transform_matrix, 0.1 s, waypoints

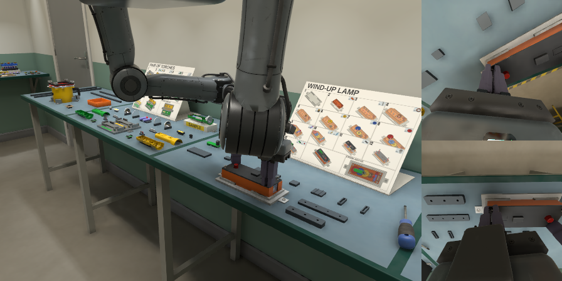R 287 -101 859, 0 0 -100, -17 99 0, 8. L 337 58 859, 0 0 -100, -65 -76 0, 7. Base. Camera -362 -514 1245, 67 66 -34, 70 -71 0
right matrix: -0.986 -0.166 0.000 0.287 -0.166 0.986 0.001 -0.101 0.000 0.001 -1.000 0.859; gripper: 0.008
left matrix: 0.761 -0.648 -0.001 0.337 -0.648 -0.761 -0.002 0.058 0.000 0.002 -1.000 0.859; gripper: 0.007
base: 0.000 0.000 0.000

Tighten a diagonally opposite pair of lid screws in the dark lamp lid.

right matrix: -0.985 -0.170 0.004 0.287 -0.170 0.985 0.003 -0.101 -0.005 0.002 -1.000 0.858; gripper: 0.015
left matrix: 0.769 -0.640 -0.001 0.336 -0.640 -0.769 -0.001 0.059 0.000 0.002 -1.000 0.859; gripper: 0.019
